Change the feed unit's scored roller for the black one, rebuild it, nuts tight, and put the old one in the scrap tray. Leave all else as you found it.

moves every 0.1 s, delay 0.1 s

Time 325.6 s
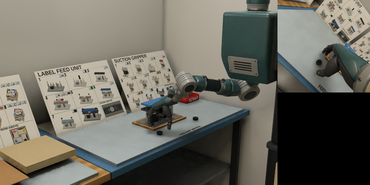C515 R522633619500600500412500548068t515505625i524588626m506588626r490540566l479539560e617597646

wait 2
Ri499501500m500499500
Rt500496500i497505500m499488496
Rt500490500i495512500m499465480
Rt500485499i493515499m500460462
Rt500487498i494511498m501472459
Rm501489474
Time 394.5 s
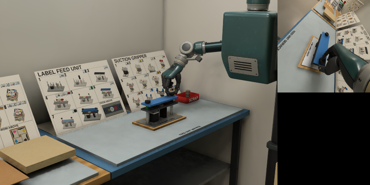C515 R539614680501600500433501426020t515523624i515571625m507543574r490540566l479539559e629552678

R499500497501443500500
R500500497501443499500t500504500i500495500
R501500498501442499500t500504500i500495500e444494493
R501499498501454499500i500495500
R501499499501474499500t499499500i500495500
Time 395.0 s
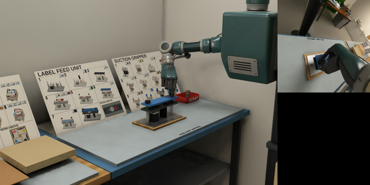C515 R538614679499600500524500403012t516528624i515565626m507544574r490540566l479539560e603551675

R502500499501492498500t499502499i500497499
R502500499501502499500t500509498i502492498m500500498r500500498l500501498
R501500499501516499500t501516496i502487495m500500497r500500497l501500497
R500499499500537500500i502486495m500500497l501500497
R500499500500552500500t502516496i502485495m500500497r500500497l501501497e545503507
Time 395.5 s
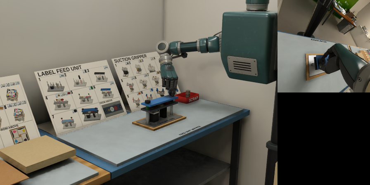C515 R538614679501600500507500400009t514529624i515563625m507544571r490540563l479539557e607552676

R501498500500557501500m500500497r500500497l501500498
R500498500500558501500m500500497l500500498
R500498500500558501500t504514496m500500497r500500497l500500498
R500498500500555501500e547491498
R500498500500548501500m500500497r500501497l500501498
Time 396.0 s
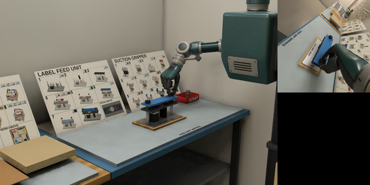C515 R538614680502600501425502434009t515530624i515564625m507544567r491540559l479540554e629552677

R501498500500543501500
R501499499500541501500t502514496i503484495m500500497l500501498
R501498499500539501500m500501498r499501499e516501496
R501498498500537501500e511510495
R500499499501538501500
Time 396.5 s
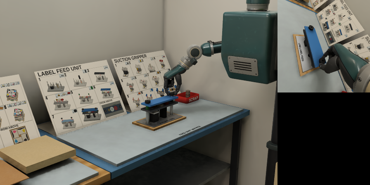C515 R538614680501600499400501503009t515530624i516564625m507545564r490542557l479541551e642549676

R500499499501541500500m500500499r500501499l500501500
R500499499501543500500
R500499499501548501500
R500499499500554501500
R500499499500557501500
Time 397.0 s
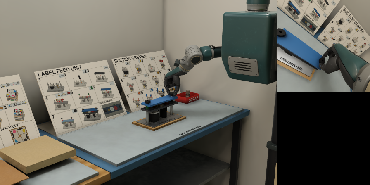C515 R539614680500600500439500579009t516530624i516564625m507545563r490543556l478542551e636560674

R500499500500555500500t501511497i501487496
R500499499501536499500t500505499i500496499e468513496
R500499499501510499500t500501500i500501500
R501499499500480499500t501500500i500502500
R501499499500457499500t501500500i500503500
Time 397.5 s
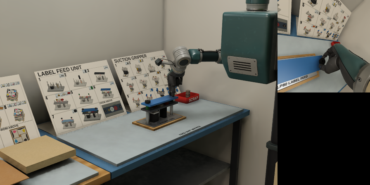C515 R538614680500600500475500597013t516527625i516564625m507545563r490543556l478542551e627565673

R500499499500445499500t500499499i500503500e543476505
R499499499500442500500t499497499i500505500m500500501r500500501l500500501
R499499498500447501500m500499506r500500503l501498503e528472504
R499499497500454501500r500499503l500499503
R499498498500458501500i499501500m499500506r500498506l500498505
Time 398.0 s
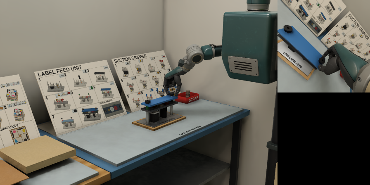C515 R539614680502600501408502539018t516524624i516570625m507544567r490542559l478541553e643552675

R499498498500460501500m499500506r500498505l500499503
R500498499500461501500r500500504
R500499499500461501500r500500502l501500502
R499499499500460500500m500500502r500500502
R498499498500458500500
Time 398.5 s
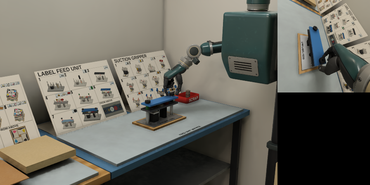C515 R539614680501600501403501476018t515524624i515571625m506543573r490541564l479539557e642549677

R499499497500455500500r500500501l500500502
R500499498500449500500r500500501e459506503
R500500498500445500500t500503501i500495500
R499500498500443500500
R500500497501442499500t500504500i500495500
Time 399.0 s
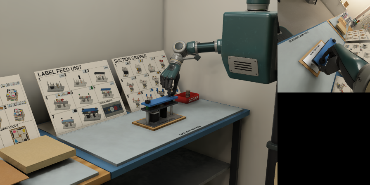C515 R538614680500600500466500406015t516526625i515568626m506543574r490540566l478539560e619553677

R500499497501442499500t499505500i500494500e443493494
R501499498501452499500t499505500i500494500
R501499499501473499500t499500500i500494500
R501500499t500504499i501495499
R501500499501501499500t500510497i502490497m500500498r500500498l500500498
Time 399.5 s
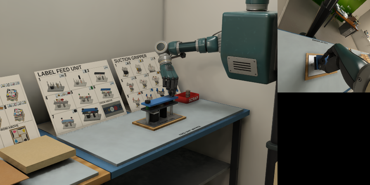C515 R538614679500600500530500405011t516527625i515563626m506543574r490540566l478539560e602551675

R501500500501514499500t501517495i503485494m500500497r500500497l501500497
R500500500501534500500t501517495i503484494m500500497
R501499500500550500500m500500497r500500497l501501497e543503507
R501499500500557501500m500500497r500500497
R500499500500559501500m500500497l500500498
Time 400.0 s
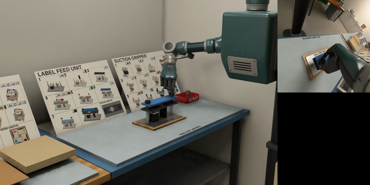C515 R538614679501600500469501405009t513530624i517563626m506544570r490540562l479540555e617553677

R500498500500559501500t504515496i501484495m500500497r500500497l500500498
R501498500500555501500e548493498
R501498500500549501500t505515496m500500497r500501497l500501498
R501498500500544501500
R500498500500542501500t503514496m500500497r500501498l500501498
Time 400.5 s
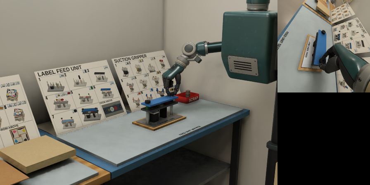C515 R538615680502600500406502467009t516530624i515564626m506544565r490541558l479541553e639550677

R501498499500540501500
R501498499501539501500e511509495
R501499499501539501500m500501499r499501499
R501499499500541501500
R500499499500543501500
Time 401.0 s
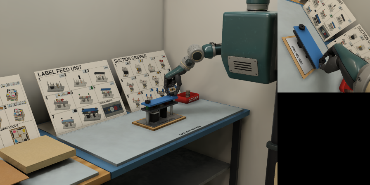C515 R538615680501600500407501537009t517530624i515564626m506545563r490542556l478542551e644553675

R500499499501548500500
R500499499500554500500
R500499499500557500500t500514495i503483494r500501499
R500499499500555500500e454523495
R501499499501537500500
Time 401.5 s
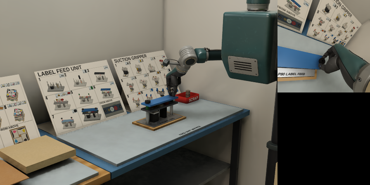C515 R538614680500600500466500594010t517529624i515562625m506545563r490543556l478542551e632563673

R501499499501516499500
Rt502517495i502486495
hold
Rt501513497i502489497
R500499499500498500500t500505499i501496499
